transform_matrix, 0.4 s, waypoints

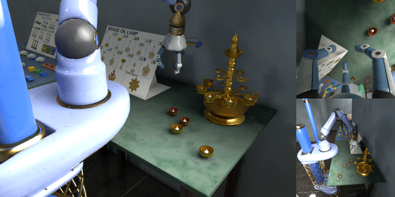R 463 -51 172, 13 18 -97, -99 7 -12, 55, tips 0 -36 146, 31 18 146, -31 18 147. Base. Camera -351 -556 500, 71 55 -44, 61 -79 0
matrix: -0.051 -0.990 0.128 0.463 -0.980 0.074 0.182 -0.051 -0.190 -0.116 -0.975 0.172; gripper: 0.055; thumb: 0.000 -0.036 0.146; index: 0.031 0.018 0.146; middle: -0.031 0.018 0.147
base: 0.000 0.000 0.000

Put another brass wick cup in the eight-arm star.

matrix: 0.296 -0.954 0.048 0.442 -0.938 -0.281 0.203 0.050 -0.180 -0.105 -0.978 0.169; gripper: 0.056; index: 0.030 0.018 0.146; middle: -0.032 0.018 0.146
